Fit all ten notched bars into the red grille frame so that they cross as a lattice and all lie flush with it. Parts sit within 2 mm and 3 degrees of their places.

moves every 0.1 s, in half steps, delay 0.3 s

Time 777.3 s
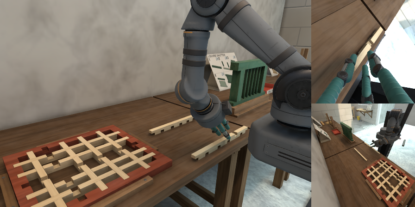C518 R566587430554568549550427546031e535479388

hold
hold
R500500500500500500489
hold
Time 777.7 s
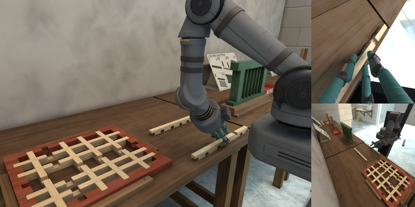C518 R566592430554569549550427546031e533482390

hold
hold
hold
hold
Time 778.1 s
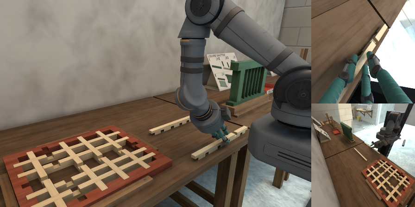C518 R566592430554569549550427546024e533482390

R500490500500500500487
R500476500
R501462498
R500454500
R493456502501496498500
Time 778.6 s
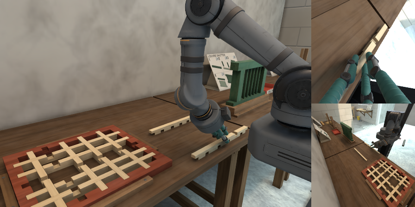C518 R566591430554569549551427546022e533482390

R480462504501490498500
R461470509501482498500
R443476512500472500500
R420482516500462500500
